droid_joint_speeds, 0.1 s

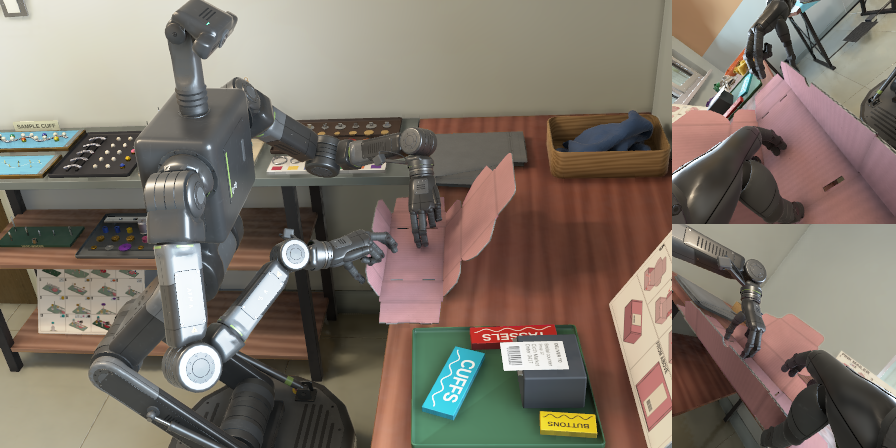R joints 7 34 -44 136 -10 -47 37, 374 -35 64, 50 30 -81, 69 42 59, 84, tips 15 -3 124, 24 96 125, 7 96 125, -10 40 66, -21 39 59. L joints 35 31 -25 95 72 -87 -59, 463 164 17, 10 -1 -99, -3 100 -1, 75, tips 13 -2 124, 23 -93 125, 6 -91 125, -10 -41 63, -22 -39 57. Torso joints 271. Base. Camera 616 -1488 1083, -18 83 -52, 98 16 -10

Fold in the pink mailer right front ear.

[0.71, 0.26, -0.14, -0.29, 0.88, 0.28, -0.17, 0.12, 0.000, 0.000, 0.000, 0.000, 0.000, 0.000, 0.000, 0.000, 0.000, 0.000, 0.000, 0.000, 0.000, 0.000, 0.000, 0.01, 0.00, 0.00, 0.01, 0.00, -0.01, 0.01, 0.23, 0.000, 0.000, 0.000, 0.000, 0.000, 0.000, 0.000, 0.000, 0.000, 0.000, 0.000, 0.000, 0.000, 0.000, 0.000, -0.003, 0.000, 0.000, 0.00]
